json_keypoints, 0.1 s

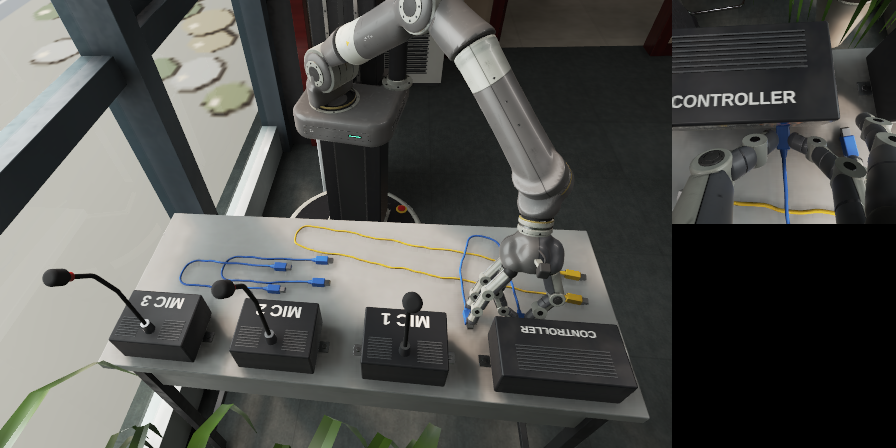R 568 558 52, 48 10 -87, 11 -99 -5, 10, tips 0 -19 174, 30 95 177, 0 15 176, -30 95 176. Base. Camera 1075 401 831, -61 -27 -74, -32 95 -8
{"arm": {"points": [510.7, 546.7, 156.3, 566.5, 572.9, 52.3, 569.9, 543.3, 50.9], "thumb": [0.0, -18.6, 174.5], "index": [30.3, 94.6, 176.5], "middle": [0.0, 14.5, 175.7], "ring": [-30.3, 94.8, 176.4]}, "base": [0.0, 0.0, 0.000]}

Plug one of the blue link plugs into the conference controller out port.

{"arm": {"points": [510.8, 546.0, 156.7, 567.2, 567.2, 52.5, 569.3, 547.4, 51.5], "thumb": [0.0, 2.2, 165.0], "index": [30.3, 93.8, 176.5], "middle": [0.0, -15.5, 159.7], "ring": [-30.3, 94.5, 176.5]}, "base": [-0.2, 0.0, 0.001]}
